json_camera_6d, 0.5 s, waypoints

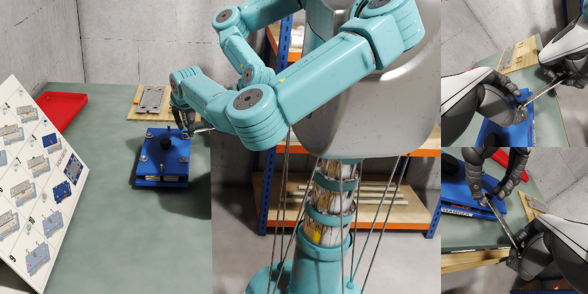R 0 -40 1282, -5 87 49, -76 -35 55, 0, tips 17 40 106, 19 50 107, 6 45 63. L -91 -52 1209, 10 78 61, 47 50 -72, 30, tips 15 -25 125, 24 -69 125, 6 -72 127. Base. Camera 635, 5 -87 -49
{"right": {"position": [0.000, -0.040, 1.282], "rotation": [-0.648, 0.347, -0.678, -0.760, -0.348, 0.549], "gripper": 0.000, "thumb": [0.017, 0.040, 0.106], "index": [0.019, 0.050, 0.107], "middle": [0.006, 0.045, 0.063]}, "left": {"position": [-0.091, -0.052, 1.209], "rotation": [0.875, -0.365, 0.319, 0.473, 0.502, -0.724], "gripper": 0.030, "thumb": [0.015, -0.025, 0.125], "index": [0.024, -0.069, 0.125], "middle": [0.006, -0.072, 0.127]}, "base": [0.000, 0.000, 0.000]}

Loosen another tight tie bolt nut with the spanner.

{"right": {"position": [0.000, -0.040, 1.282], "rotation": [-0.648, 0.347, -0.678, -0.760, -0.349, 0.548], "gripper": 0.000, "thumb": [0.018, 0.047, 0.102], "index": [0.020, 0.045, 0.103], "middle": [0.006, 0.045, 0.063]}, "left": {"position": [-0.095, -0.042, 1.216], "rotation": [0.877, -0.362, 0.316, 0.471, 0.521, -0.712], "gripper": 0.028, "thumb": [0.015, -0.028, 0.125], "index": [0.024, -0.066, 0.125], "middle": [0.006, -0.066, 0.125]}, "base": [0.000, 0.000, 0.000]}
